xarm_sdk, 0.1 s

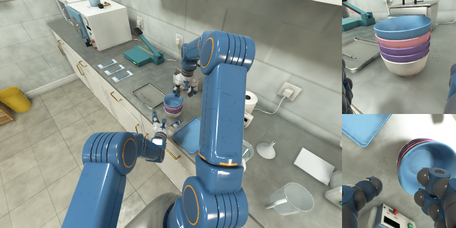R 433 -514 184, 2 6 -100, 77 64 6, 38, tips 0 -31 116, 15 29 117, -15 30 117. L 425 -383 88, 57 -82 -11, -82 -56 -6, 115, tips 0 72 115, 15 -71 117, -15 -71 117. Camera 37 -53 719, 48 -44 -76, -68 -73 0
right.set_servo_cartesian([432.9, -514.5, 184.0, 176.8, -1.8, 129.6])
right.set_gripper_position(280)
right.move_thumb(0.0, -30.7, 115.6)
right.move_index(15.4, 29.2, 117.2)
right.move_middle(-14.7, 29.9, 117.0)
left.set_servo_cartesian([424.8, -383.0, 88.2, -153.0, -82.6, -82.4])
left.set_gripper_position(850)
left.move_thumb(0.0, 72.0, 115.5)
left.move_index(15.2, -70.8, 117.5)
left.move_middle(-15.1, -70.7, 117.1)

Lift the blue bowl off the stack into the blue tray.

right.set_servo_cartesian([437.5, -517.3, 182.6, 173.6, -0.3, 126.2])
right.set_gripper_position(281)
right.move_thumb(0.0, -31.0, 115.7)
right.move_index(15.4, 29.3, 117.0)
right.move_middle(-14.7, 30.1, 116.8)
left.set_servo_cartesian([429.4, -403.4, 71.8, -155.5, -82.2, -79.9])
left.set_gripper_position(848)
left.move_thumb(0.0, 72.2, 115.8)
left.move_index(15.2, -70.7, 117.5)
left.move_middle(-15.1, -70.5, 117.0)
